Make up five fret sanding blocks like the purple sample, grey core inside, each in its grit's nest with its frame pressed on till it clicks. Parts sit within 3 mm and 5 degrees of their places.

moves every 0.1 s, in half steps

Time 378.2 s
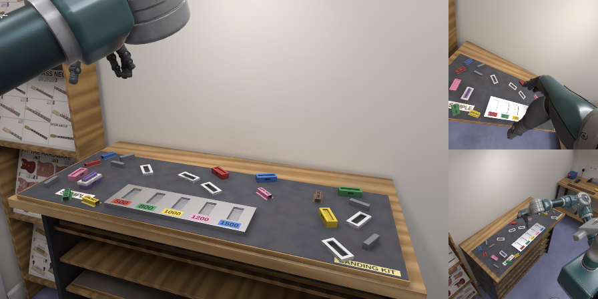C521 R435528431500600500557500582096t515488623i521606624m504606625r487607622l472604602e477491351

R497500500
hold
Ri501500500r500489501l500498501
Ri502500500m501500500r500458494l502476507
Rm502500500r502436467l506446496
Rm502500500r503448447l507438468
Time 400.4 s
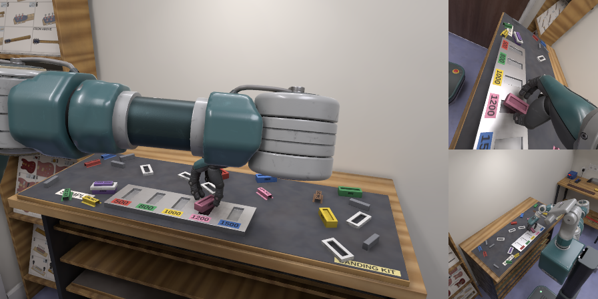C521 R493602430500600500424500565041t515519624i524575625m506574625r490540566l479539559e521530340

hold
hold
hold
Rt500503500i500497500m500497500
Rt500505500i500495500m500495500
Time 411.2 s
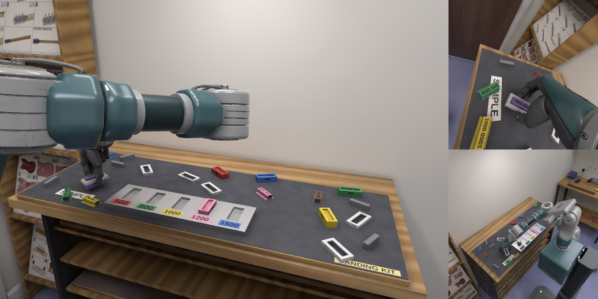C521 R413602459500600499429501571027t515522624i524564626m507565625r490542556l478541551e502541403

R474498516500444500500
R474500513501446502500
R477502513501450502500
R480506511500460500500
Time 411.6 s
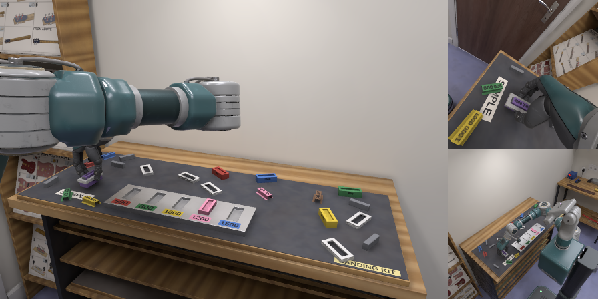C521 R408602462500600500409500540027t515522624i524564626m507565625r489542556l478541551e498538409

R485508507500472500500
R491510502500486500500
R496510498
R499508498
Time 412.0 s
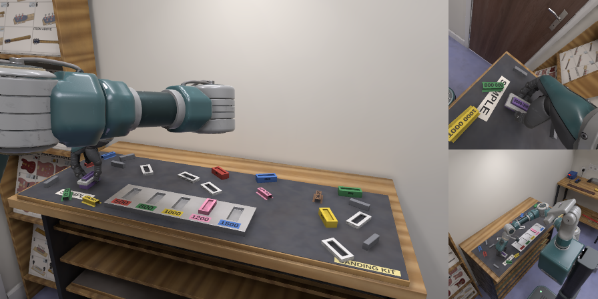C521 R407604463500600500405500532027t515522624i524564626m507565625r489542556l478541551e495540411

R499506498
Rt503510498i498493498m499498499r500501500
hold
hold
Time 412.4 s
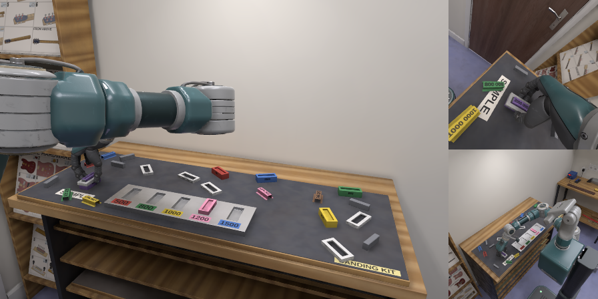C521 R407604463500600500405500532027t516522624i524564626m506565625r490543556l478541551e495540411

hold
hold
Rt501505499i500496499m500499500
Rt499500500i501500500m501500500
Rt500499500i500501500m500501500
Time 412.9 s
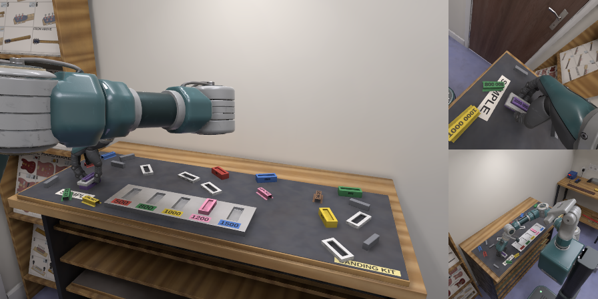C521 R407604463500600500405500532029t515521624i524565626m506566625r490543556l478541551e495540411

Rt500499500i499502500m500502500
Rt500498500i499502500m499503500
Rt500497500i500503500m500503500
Rt500493500i500511500m500509500r500498503l500499501
Rt500496500r500497504l501498505
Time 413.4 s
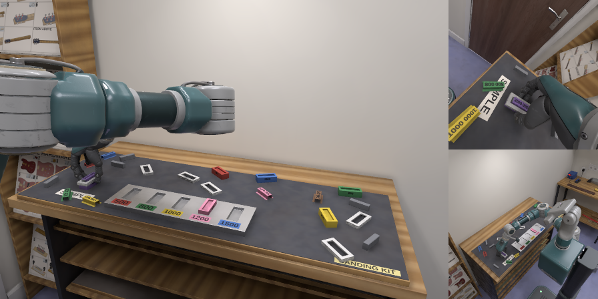C521 R407604463500600500405500532037t515518624i524569626m506570625r490543557l478541551e495540411

Rt500499500r500498507l500499504
hold
Rm500501500r500500504l500500502
hold
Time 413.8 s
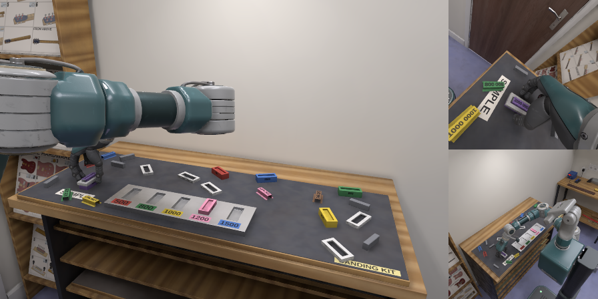C521 R407604463500600500405500532045t515516624i523577626m506576625r490540564l478540556e495540411

Rr500500502
Rr500500502l501500502
hold
R496498498
R496478498l500500501
R496444498e504470502
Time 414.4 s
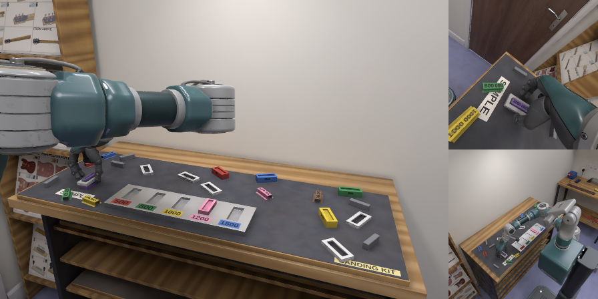C521 R407602463500600500405500532045t515517624i523577626m506577625r490540566l478540559e495540411

R492436499502498499500e502460506
R480460501502496499500e490478513
R462486500499494498500e475498523
R443494502498494501500e464500532
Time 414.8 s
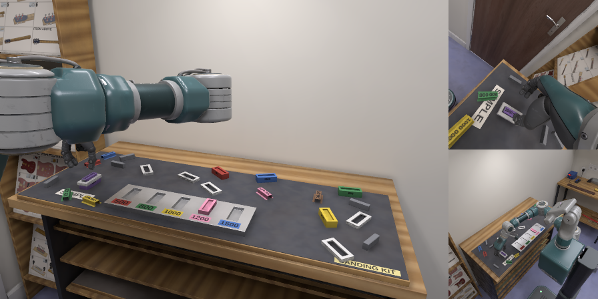C521 R402594463500600500404500529045t515517624i523577626m506577625r490540566l478540559e493535413

R428498504500492500500
R420500503500490500500
R422504502500490500500
R430514500500490500500
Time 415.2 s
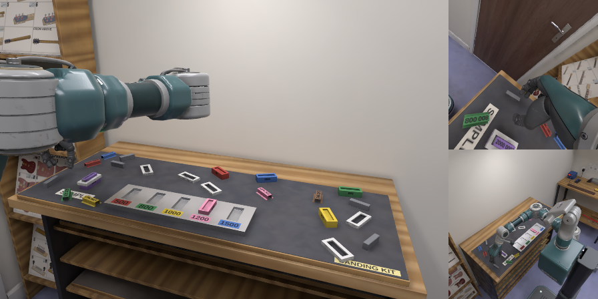C521 R386595464500600499403500523045t515517624i523577626m506577625r490540566l478540559e482535422

R444522501
R463528502502496499500
R479524499
R490512498501498502500
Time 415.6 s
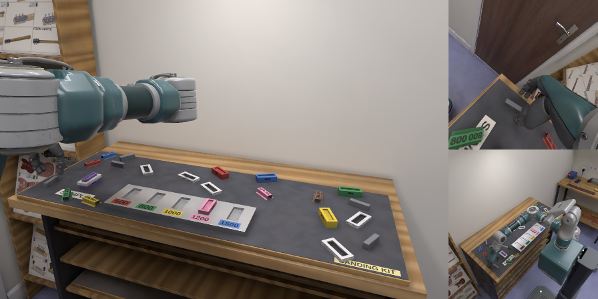C521 R379600464501600500402501520045t515517624i523577626m506577625r490540566l478540559e475539425

hold
hold
R498512501t500503500i500496499m500498500
R497526503t500505500i500494499m500496500
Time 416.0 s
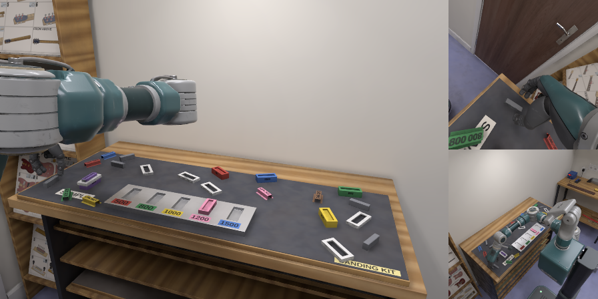C521 R379601464500600500402500519043t515518624i523575625m506576625r490540566l478540559e475540425

R496530501t500505500i500494500m500496500e493514501
R497524500t500505500i500496500m500496500e494504502
R499514498t500504500i500496500m500496500e496506501
R499506498t500504500i500495500m500496500
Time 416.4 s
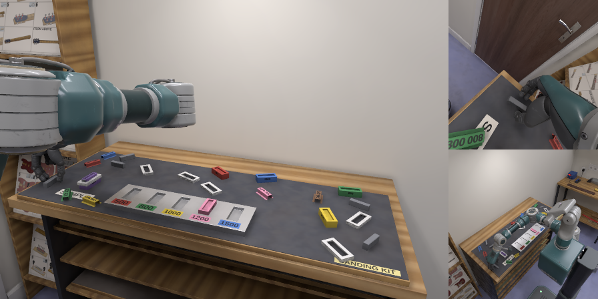C521 R379606465500600500402500519031t515523624i523569625m506570625r490540566l478540559e474542425

Rt500504500m500496500
Rt500504500i500496500m500496500
Rt500505500i500495500m500496500
Rt500505500i500495500m500496500
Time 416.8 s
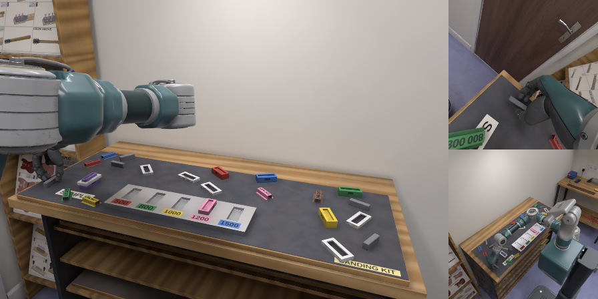C521 R379606465500600500402500519021t515528625i523563625m506566625r490540566l478540559e474542425

Rt500505500i500495500m500496500
Rt499504500i500495500m500496500
Rt499505500i500495500m500496500
Rt500505500i500495500m500496500
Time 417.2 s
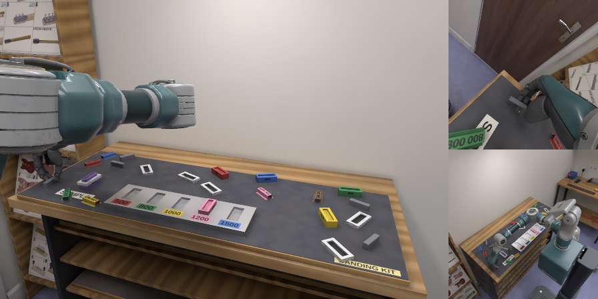C521 R379606465500600500402500519011t515533625i524558626m506561625r490540566l478540559e474542425

Rt500503500i500495500m500496500
Rt500500499i500500499m500496500
R497494497t500500499i500500499m500495500
R499470498t501507498i499496499m500499499
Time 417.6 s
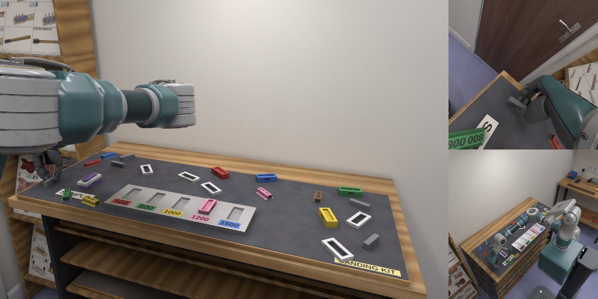C521 R379605465500600500402500519010t515532625i524557625m506557626r490540566l478540559e474542425

R500444497t501512498i499494499m500499499r500500497l501500498
R513438494
R533448486499502498500i499494498m500497498r500500497l501500497
R559468478t501509497r500500497e556476470
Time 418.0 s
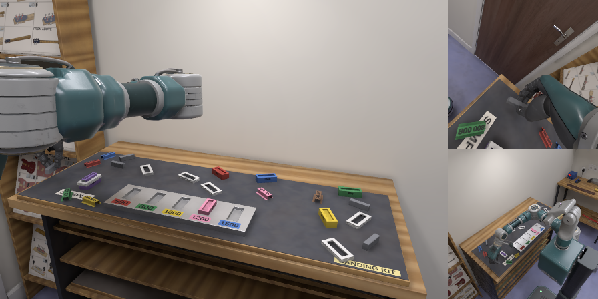C521 R384593463500600500402500520008t514535625i524557626m506559625r490540563l479540556e478536424

R580486471500502500500l500500498e572486455
R594496467500504500500e579496441
R600496465r500500497l500501498e581500432
R603496465500502500500e578500424
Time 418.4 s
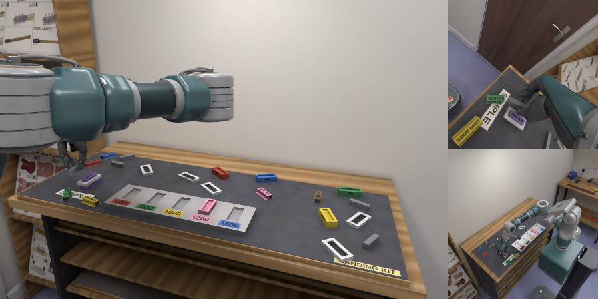C521 R404592456500600500403500522008t514535625i524556626m506559625r490540560l479540554e494534412

R603498465500502500500e574496420
R603498465499504498500t502509498r500501498l500501498
R604500463499504498500
R603496465499504498500
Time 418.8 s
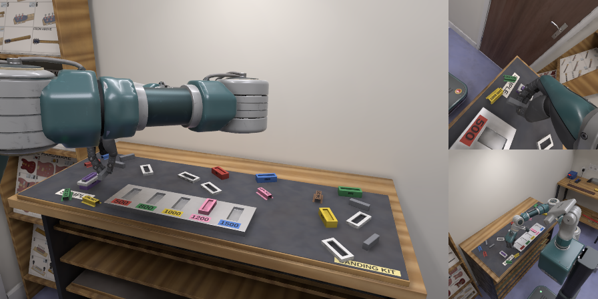C521 R427592449500600501403499525008t514535625i524556626m506559625r490541558l478541552e509534394

R603500465m500497499r500502499
R603500465499502498500e540494409
R602500464499504498500e534488408
R602500464
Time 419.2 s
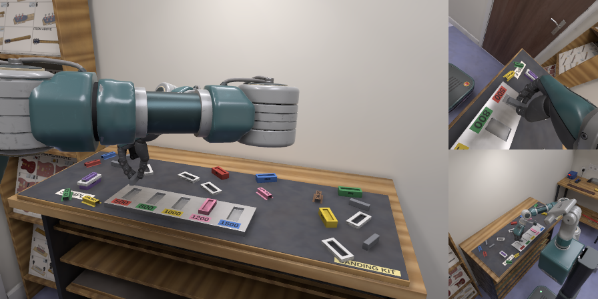C521 R449592442500600500404500527008t514535625i524556626m507559625r490543557l478541552e518533375

R603502465500504500500
R605502464
R605502464499504498500
R603504465
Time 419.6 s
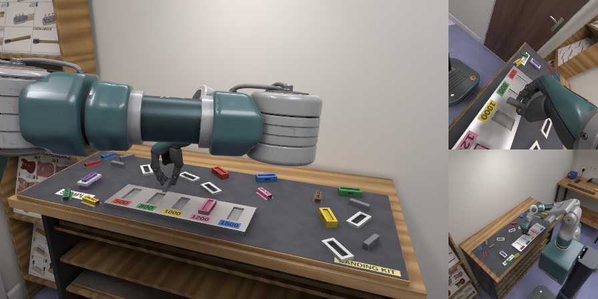C521 R471592435500600501405500530008t514535625i524556626m507559625r490543557l478541552e521532357

R602504467499502498500
R591510470500502500500
R578516473500504500500
R555522479
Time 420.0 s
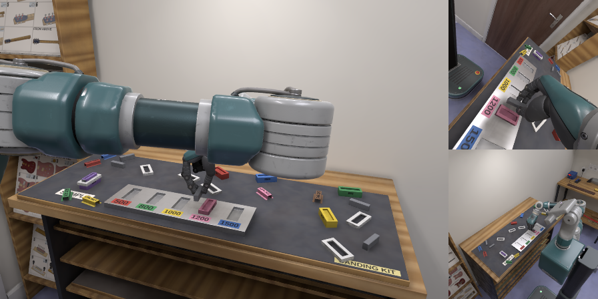C521 R490595429500600501405500532008t514535625i524556626m507559625r490543557l478541552e521531346

R534524488
R513516494t503508498i499493498
R503506497
Re501492502
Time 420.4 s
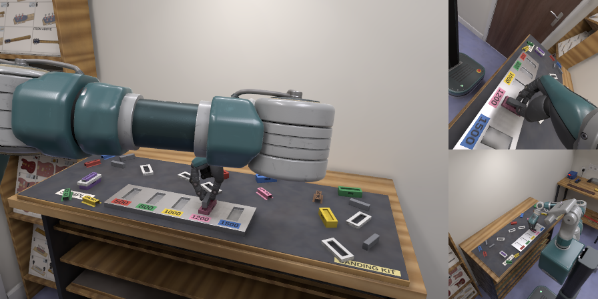C521 R493598428500600500405500532008t515534625i525556626m507559625r490543557l478541552e521532345

hold
hold
hold
R500502503489510506500
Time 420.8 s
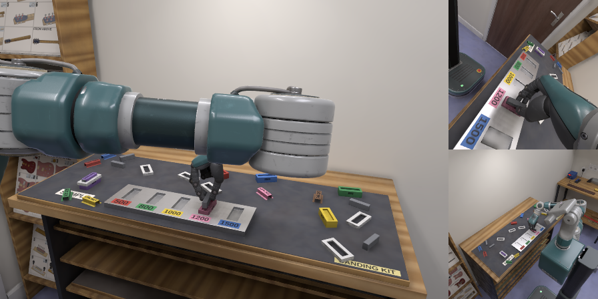C521 R493598427500600500405500532008t515534625i525556626m507559625r490543557l478541552e521531345

R503506503482518512500
R503510503488516510500
R498510501495506504500
R497506503
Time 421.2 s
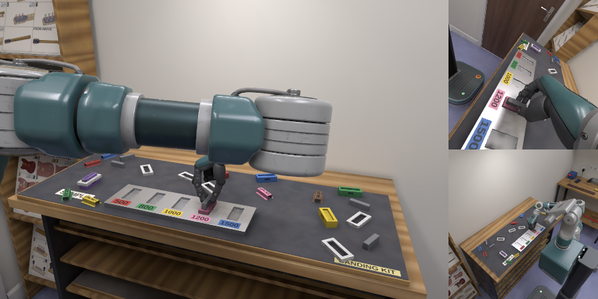C521 R494600428493599492408497540008t515534625i525556626m507558625r490543557l478541552e521532347

R499504506502500499500
R500504503509500498500
R497504497513500494500
hold
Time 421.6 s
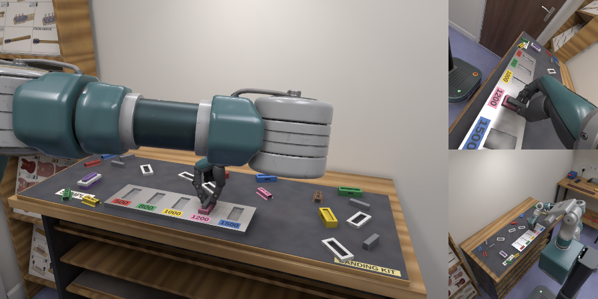C521 R494601428496600498408497540008t516534625i525556626m507558625r490543557l478541552e521532346

R496500498504500499500
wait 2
Rt501507498i498495498m500499500
Rt500502500i499498500
R497498497t500499500i500501500m500501500
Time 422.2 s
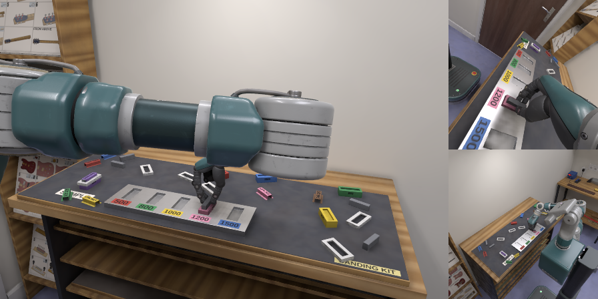C521 R494601429495600499408496540009t515533625i524557627m507558625r490543557l478541552e521532345

Rt500499500i500501500m500501500
Rt500498500i500502500m500502500
R496494498t500498500i500503500m500503500
R497476500501500494500t500495500i500507500m500506500r500499501l500499501
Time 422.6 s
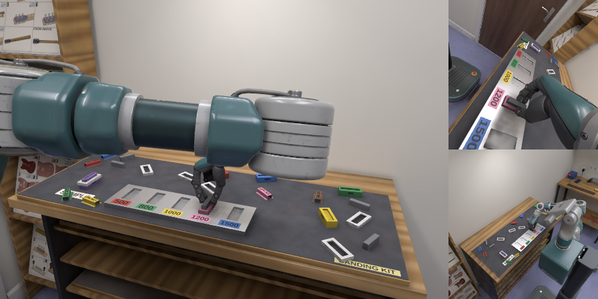C521 R494600428496600499408497540014t515531625i524559626m507561625r490543557l478541552e521532345

R498462501502502490500t500491499i500512499m500511500r500498503l501498503
R505466509504506492500t500487499i500515499m500515500r500498504
R515482519502512496500t500488499i499514499m500514500r500499506l501499506
R530492535500520500500m500507500r500500505
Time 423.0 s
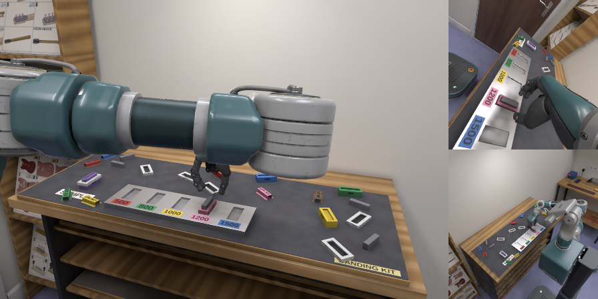C521 R496595431500600500411500546043t515518624i524576625m507577625r490540563l479539557e521530344

R542494546500530500500r500500504
R550494552500536500500i500501500l500500502
R551492554500538500500r500500501
R554494557500538500500r500500501
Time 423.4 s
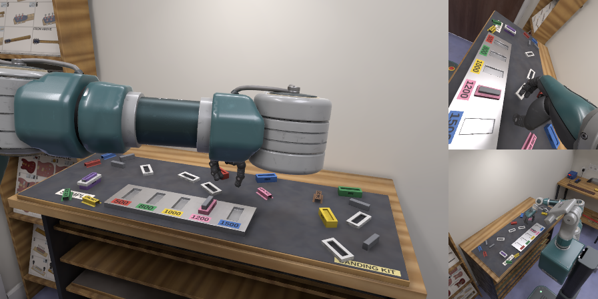C521 R507594442499600499426500567047t515516624i524578625m507578625r490540565l479539560e522531349

R554496557502538499500
R554498557502538499500e499498534
R554498557502538499500e499496540
R554498557502538499500
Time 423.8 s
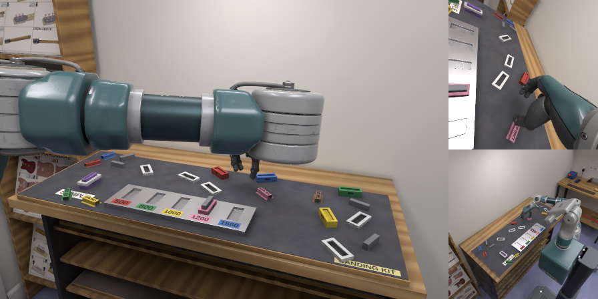C521 R519593455499600500446500584047t515516624i524578625m507578625r490540566l479539560e521531356

R554500557500538497500
R554502557500538497500
R552504558502538499500
R547510552502534499500
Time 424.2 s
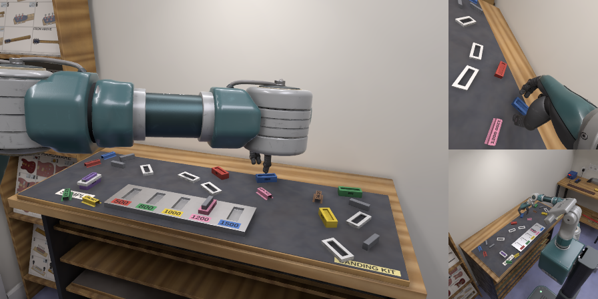C521 R531594467500600500471500596047t515516624i524578625m507578625r490540566l479539560e520532366

R540518543502530499500
R528526529499522498500
R517526517499514498500
R506516508
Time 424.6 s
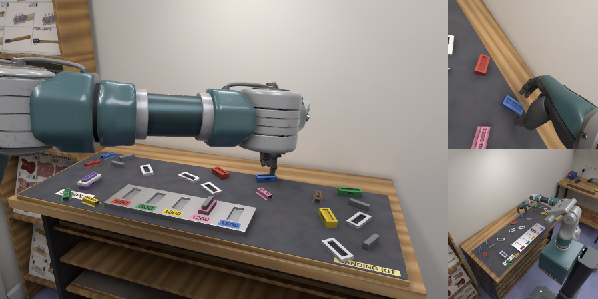C521 R537600473500600499485501599047t515516624i524578625m507578625r490540566l479539560e518534373

R498504501502502499500
hold
R497498497
R499500498t500503500i500498500m500497500
